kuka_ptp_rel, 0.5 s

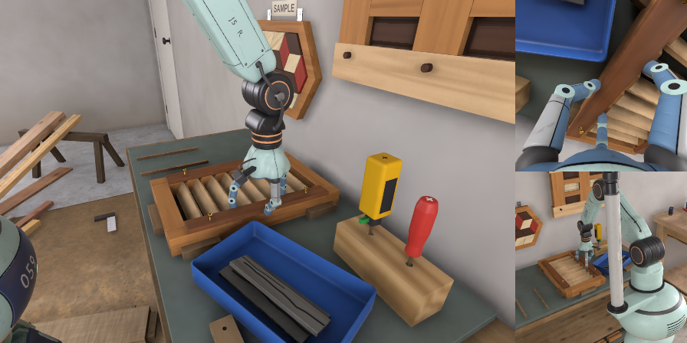R joints 0 45 96 -1 33 -89, 518 -2 836, 0 -1 -100, 1 100 -1, 85, tips 0 -9 146, 60 39 147, -60 38 147. Torso joints 303. Base. Camera 268 -468 1207, 39 79 -47, 90 -44 0

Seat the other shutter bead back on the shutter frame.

PTP_REL {A1 0.16, A2 -1.42, A3 0.41, A4 0.07, A5 1.00, A6 -0.23}
GRIP(70.7)
SET_thumb({thumb_x 0.0, thumb_y -5.1, thumb_z 3.2})
SET_index({index_x -0.3, index_y 1.0, index_z 0.2})
SET_middle({middle_x 0.5, middle_y 3.3, middle_z -0.5})
